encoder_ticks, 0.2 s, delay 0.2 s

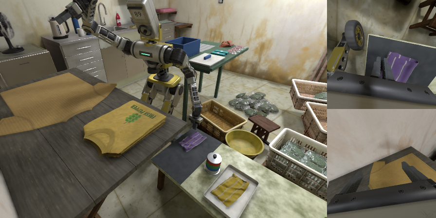R joints 130 33 -77 86 60 -106 -120, 515 -226 900, 81 -35 -46, -39 -92 1, 110. L joints -52 -4 31 93 30 -48 -58, -35 361 50, 1 1 -100, 23 97 1, 7. Torso joints 266. Base. Camera 1018 773 1003, -68 -47 -56, -56 83 -2
3530,2421,1168,3031,2730,837,687,110,1454,1997,2405,3107,2384,1505,1391,7,266,0,0,2048

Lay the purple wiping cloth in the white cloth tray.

3529,2421,1168,3031,2730,838,687,110,1465,2029,2313,3192,2204,1484,1341,24,266,0,0,2048
